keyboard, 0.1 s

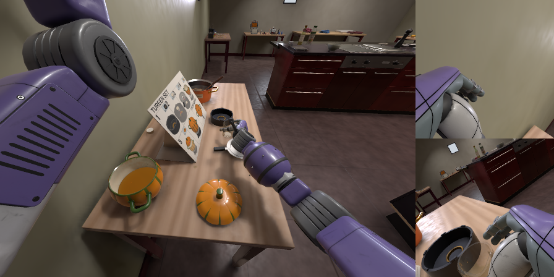R 112 435 570, -50 51 70, 81 -3 59, 84, tips 15 -3 124, 21 96 126, 4 96 125, -12 97 122. L -248 -117 482, 24 69 69, 84 21 -50, 96, tips 15 12 123, 21 -106 124, 4 -106 125, -13 -107 122. Base. Head 5 43. Camera 505, 0 68 74, 100 0 0

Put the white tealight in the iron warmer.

R> d5 r8 s7
